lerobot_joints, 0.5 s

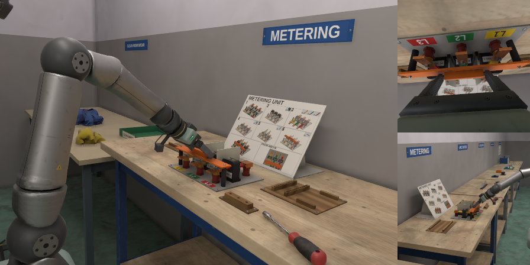R joints -7 7 16 113 -56 22 68, 592 157 93, 76 1 -66, 0 100 1, 101. Torso joints 362. Base. Camera -48 -696 385, 58 79 -21, 81 -59 4
{"j1.pos": -7.1, "j2.pos": 7.0, "j3.pos": 16.2, "j4.pos": 113.0, "j5.pos": -55.6, "j6.pos": 22.4, "j7.pos": 67.9, "grip.pos": 92, "t1.pos": 362.0, "forward.pos": 0.0, "left.pos": 0.0, "turn_left.pos": 0.0}

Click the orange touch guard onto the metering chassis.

{"j1.pos": -5.6, "j2.pos": -1.5, "j3.pos": 18.4, "j4.pos": 113.0, "j5.pos": -39.8, "j6.pos": 27.6, "j7.pos": 53.3, "grip.pos": 92, "t1.pos": 362.0, "forward.pos": 0.0, "left.pos": 0.0, "turn_left.pos": 0.0}
